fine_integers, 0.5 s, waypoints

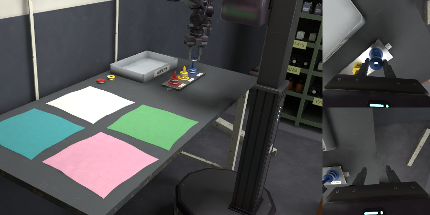R 388 -364 96, 0 0 -100, 0 -100 0, 56. L 338 -155 92, 0 -1 -100, -71 -71 0, 39. Base. Camera -427 1556 671, 43 -79 -43, -86 -51 8
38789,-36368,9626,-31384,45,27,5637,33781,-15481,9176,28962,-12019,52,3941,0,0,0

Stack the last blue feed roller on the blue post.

38794,-36356,9631,-31387,40,26,5637,33668,-15321,8753,29003,-12034,-92,3026,-14,0,2
